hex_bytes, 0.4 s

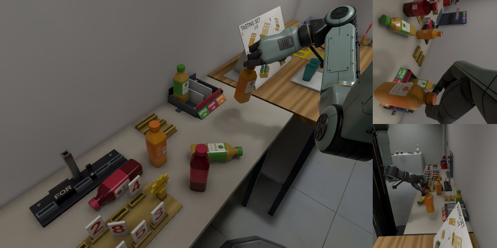R 232 370 720, -36 64 68, -88 0 -47, 12, tips 21 35 148, 21 77 149, 8 54 75, -14 51 67. Base. Camera 606, 1 68 74, 100 -2 0

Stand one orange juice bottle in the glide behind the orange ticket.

476960B0A68B79B6E5FFF800800800800800800800800800800800800800800800
